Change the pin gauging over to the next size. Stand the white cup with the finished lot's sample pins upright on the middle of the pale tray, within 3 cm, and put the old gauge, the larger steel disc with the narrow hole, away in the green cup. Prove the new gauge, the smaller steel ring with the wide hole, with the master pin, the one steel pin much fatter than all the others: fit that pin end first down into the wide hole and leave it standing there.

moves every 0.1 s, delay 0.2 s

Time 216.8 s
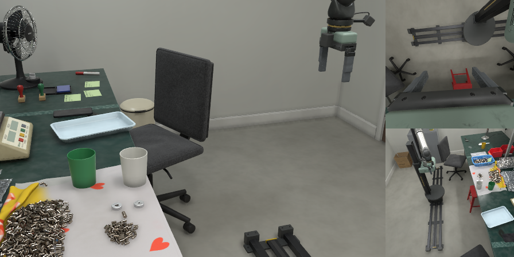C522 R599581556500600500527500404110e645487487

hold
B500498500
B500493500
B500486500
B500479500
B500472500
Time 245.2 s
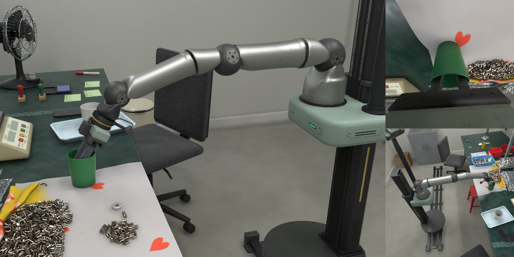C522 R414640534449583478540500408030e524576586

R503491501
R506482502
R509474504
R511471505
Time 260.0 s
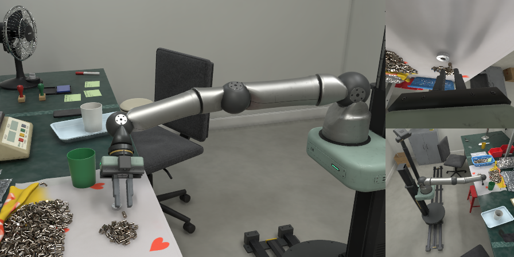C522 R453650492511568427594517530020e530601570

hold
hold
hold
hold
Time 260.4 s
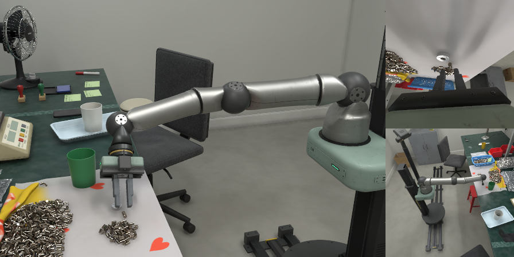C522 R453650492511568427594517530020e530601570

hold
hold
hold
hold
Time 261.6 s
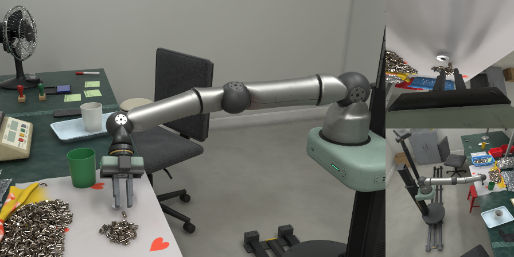C522 R453650492511568427594517530020e530601570

hold
R500504499500499500500
R501509497
R501510497
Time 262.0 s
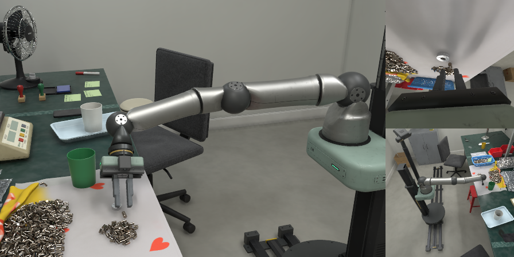C522 R453650492511568427594517530020e530601570

R500506499
R500504500
hold
hold
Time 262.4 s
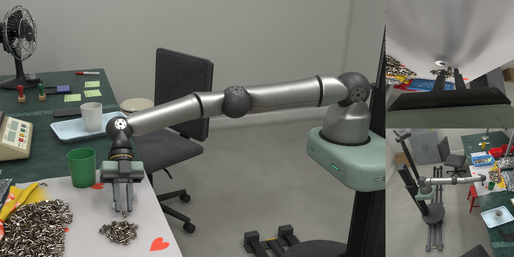C522 R453653491512568428593517531020e530604566

R500501500500500500480
hold
hold
hold
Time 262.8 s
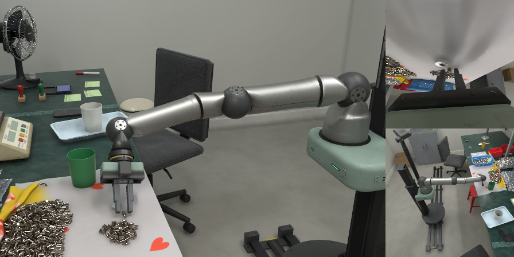C522 R453654491512568427593517531009e530604566

R500499500
R500495500
R501490500
R502486500
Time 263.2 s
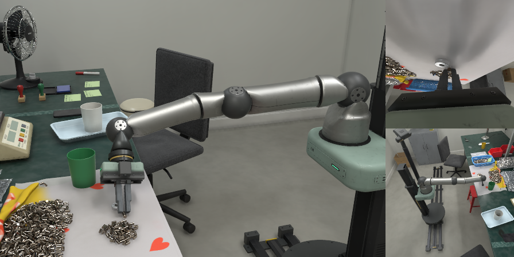C522 R453654491512568427593517531008e530604567

R502485500
R501491501
R500497500
hold
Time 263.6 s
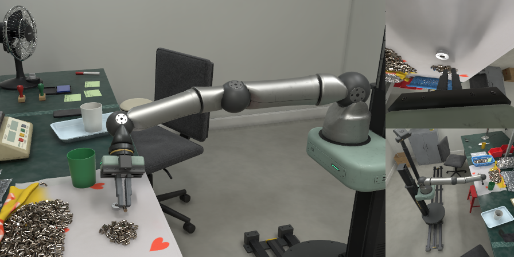C522 R454648491512568428593517531008e530600570

hold
hold
hold
hold
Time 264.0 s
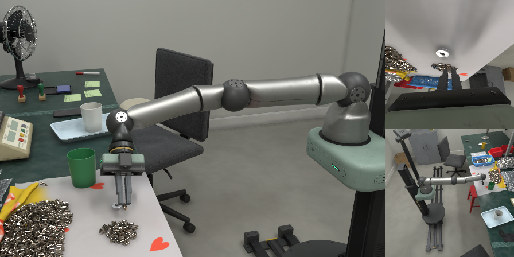C522 R454648491512568428593517531008e530600570

hold
hold
R501499501503499502500
R502499501507498504500
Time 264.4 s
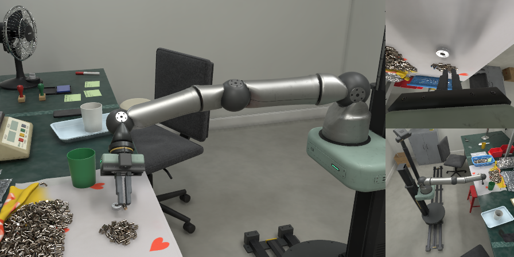C522 R454648491512568427593517531008e530600570

R502498502511497506500
R502498502514497508500
R503497503515497509500
R503497504516497509500
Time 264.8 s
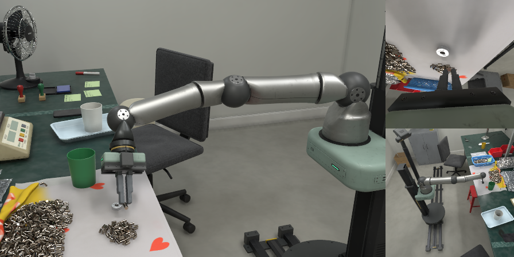C522 R455647492510575435592519536008e530596570

R502497503516497509500
R502496503516497509500
R502496503516496509500
R501496503516496509500e505486487
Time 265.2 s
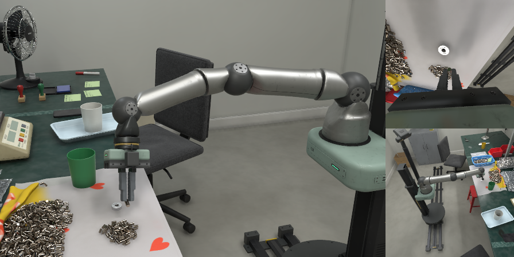C522 R456646493501589454587522545008e531585569

R500497503516497509500
R500498503516497509500
R500498502516497509500
R499499502516497509500
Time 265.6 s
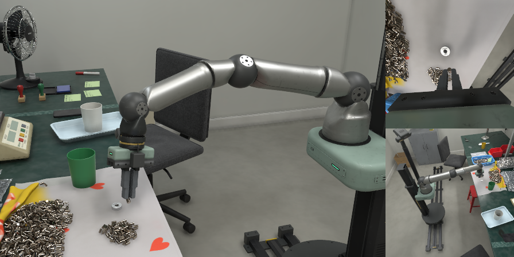C522 R456645494492596474582522553008e533578563

R498500502515496509500
R498500502515496509500
R497500501516497509500
R497500501516497509500
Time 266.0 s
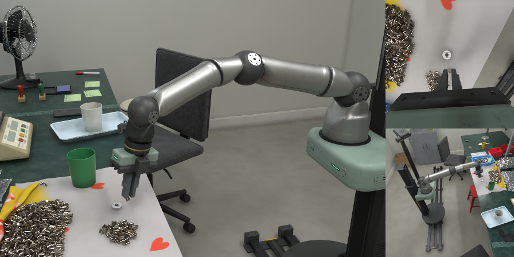C522 R456644495479598496576519562008e537574555

R496502501516497509500
R496502501515497509500
R497502500515497508500
R497502501514497508500
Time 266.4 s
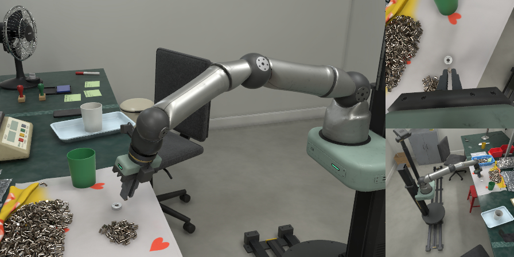C522 R454644496464591520570512571008e540575545

R497505501514497508500
R497507501513497508500
R498509500510498506500
R499509501507499504500
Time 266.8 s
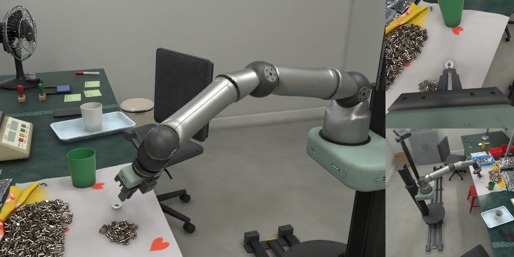C522 R453646497452580537565504576008e543579537

hold
R500501500501499501500
hold
R500501500
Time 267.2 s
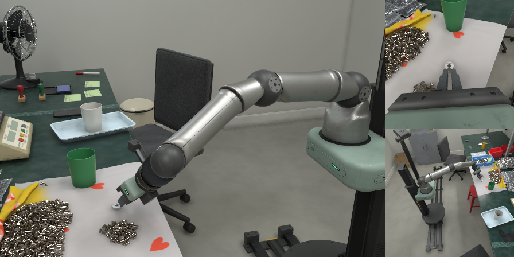C522 R452649497447572544564500577008e545583533

hold
hold
hold
hold
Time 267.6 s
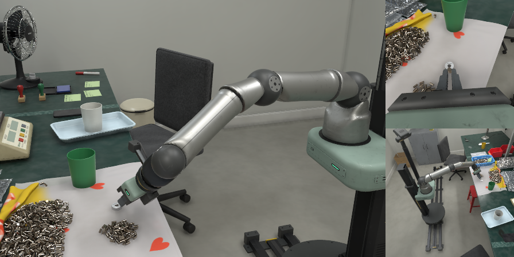C522 R452649497446572544563500578008e545582533

hold
hold
hold
hold
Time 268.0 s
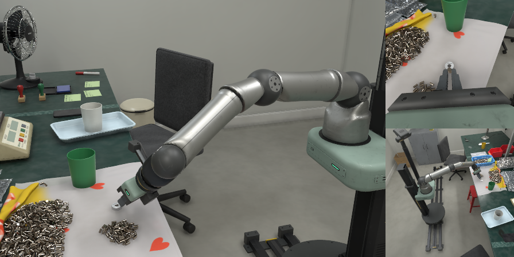C522 R452649497446572544563500578008e545582533

hold
hold
hold
hold
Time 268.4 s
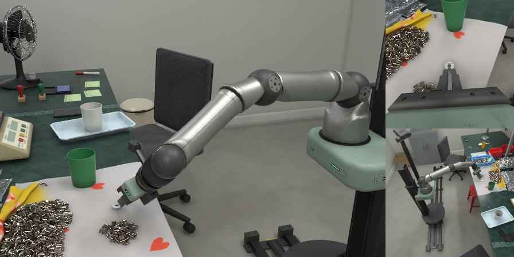C522 R452649497446572544563500578008e545582533

hold
hold
hold
hold
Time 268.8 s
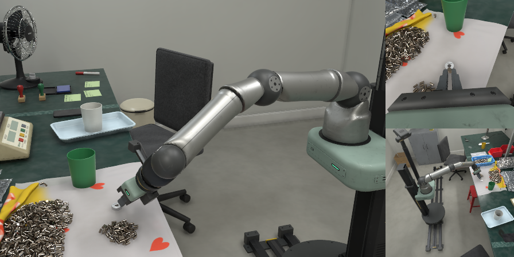C522 R452649497446572544563500578008e545582533

hold
hold
hold
hold
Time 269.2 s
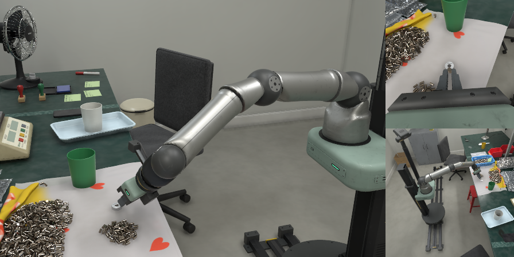C522 R452649497446572544563500578008e545582533

hold
hold
hold
hold
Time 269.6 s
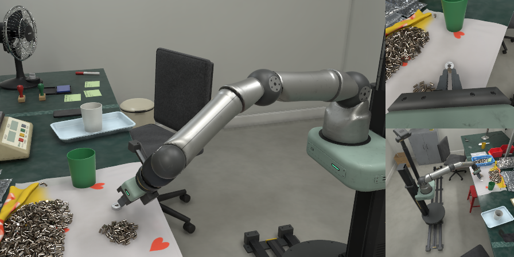C522 R452649497446572544563500578008e545582533

R496501503
R492502506
R491503507
R492503506
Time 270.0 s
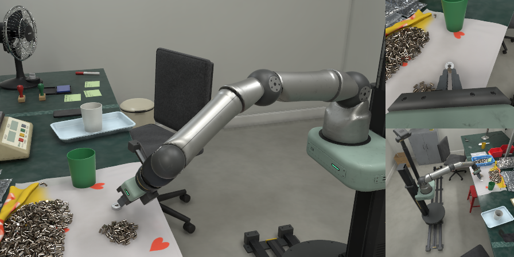C522 R451649497446572544563500578008e545583533

R495502503
R498502501
R499502500
R499502500
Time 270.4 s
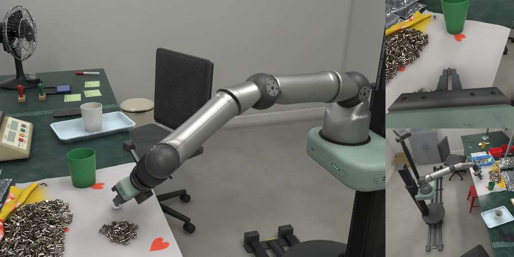C522 R448650500446572544563500578008e544585534

R500502500
R500502500
R499502501
R500502500
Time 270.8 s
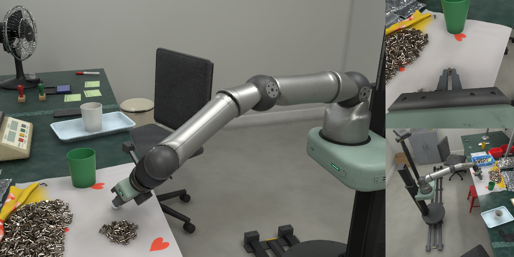C522 R448651500446572544563500578008e544586534

R500501500
hold
hold
hold
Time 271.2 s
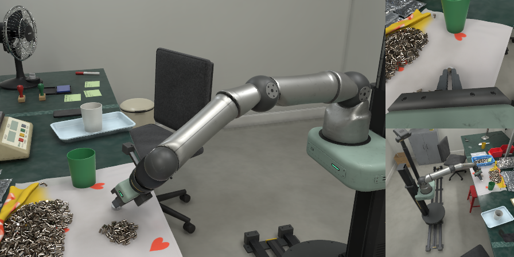C522 R448652500446572544563500578008e544587534

hold
hold
hold
hold
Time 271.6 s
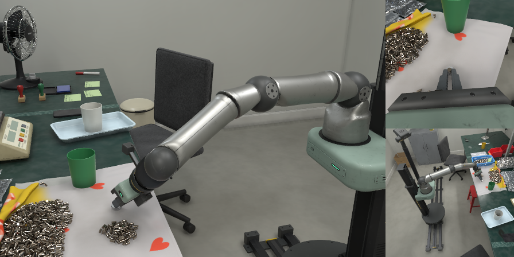C522 R448652500446572544563500578008e544587534

hold
hold
R500501500500500500513
hold
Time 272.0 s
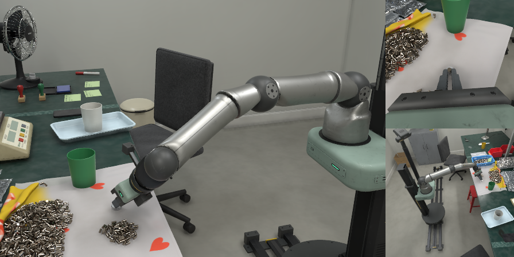C522 R448652500446572544563500578008e544587534

hold
hold
R500498500
R502490499
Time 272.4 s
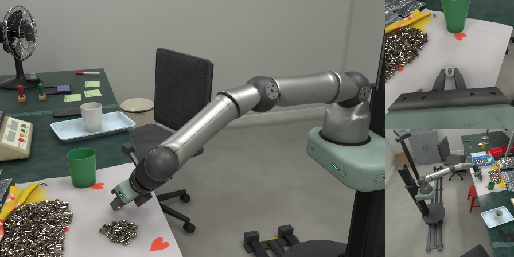C522 R448652500446572544563500578021e544587534

R505479496
R510468492
R514461488e505475502
R516458487
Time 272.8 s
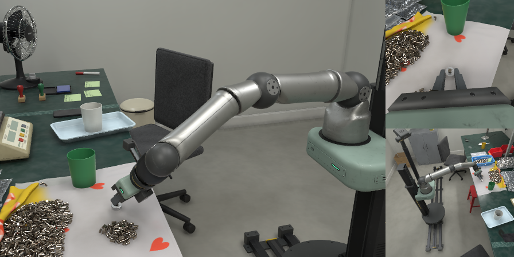C522 R449648499446572544563500578021e544583534

R515461488
R512469490
R508480493
R504491498
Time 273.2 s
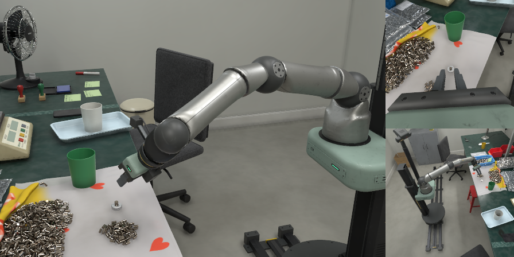C522 R455630494446572544563500578021e547572534

R501497499
hold
R500500500
hold
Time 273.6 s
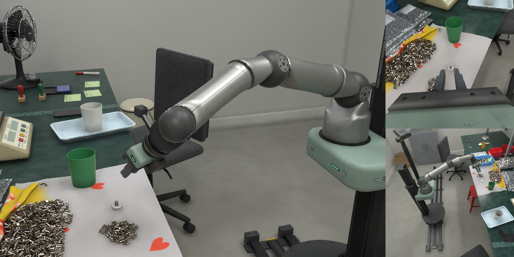C522 R457625492446572544563500578021e549570533

hold
hold
hold
hold
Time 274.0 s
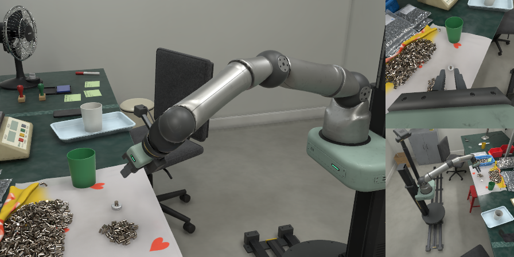C522 R457625492446572544563500578021e549570533

hold
hold
hold
hold
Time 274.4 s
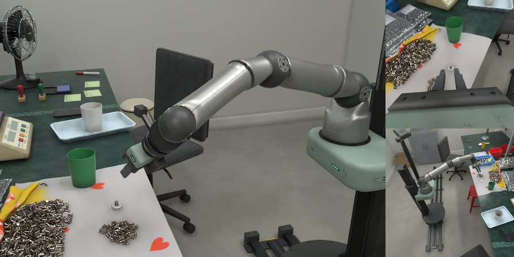C522 R457625492446572544563500578021e549570533

hold
hold
hold
hold
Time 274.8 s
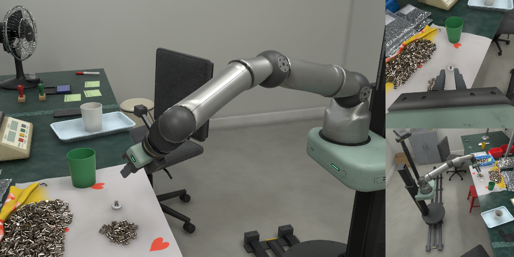C522 R457625492446572544563500578021e549570533

hold
hold
hold
hold
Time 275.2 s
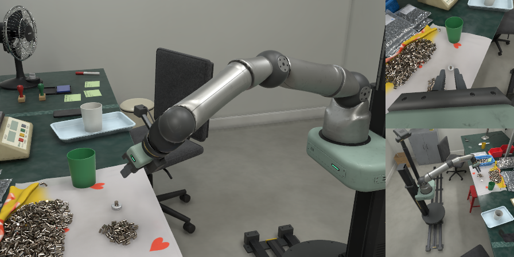C522 R457625492446572544563500578021e549570533

hold
hold
hold
hold
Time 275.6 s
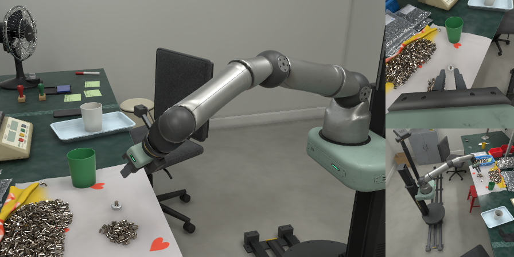C522 R457625492446572544563500578021e549570533

hold
hold
hold
hold
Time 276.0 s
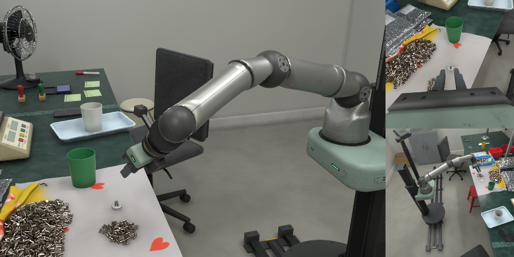C522 R457625492446572544563500578021e549570533

done
